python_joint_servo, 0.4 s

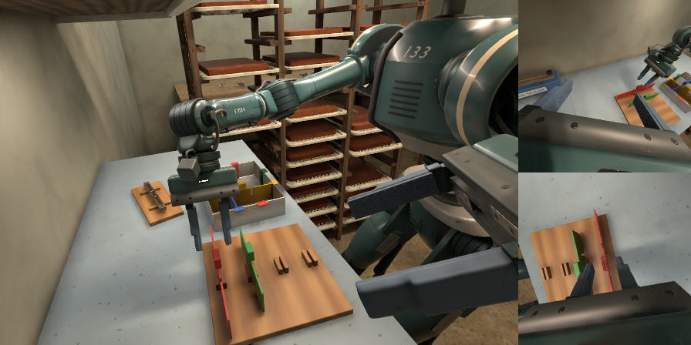R joints 76 -14 -68 48 -103 83 -43, 504 180 933, -6 36 -93, 98 17 1, 39. L joints -8 42 63 136 -97 90 -14, 349 417 1111, 87 -22 -44, -31 -94 -14, 110. Torso joints 380. Base. Camera 439 584 1261, -5 -89 -45, -99 8 -6
right.servo_j([1.324, -0.247, -1.185, 0.833, -1.804, 1.447, -0.748])
right.gripper.move(0.039)
left.servo_j([-0.141, 0.729, 1.102, 2.372, -1.691, 1.574, -0.248])
left.gripper.move(0.110)
torso.move(0.380)
base.move(0.000, 0.000, 0.000)

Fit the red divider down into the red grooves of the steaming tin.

right.servo_j([1.277, -0.263, -1.214, 0.797, -1.823, 1.392, -0.775])
right.gripper.move(0.027)
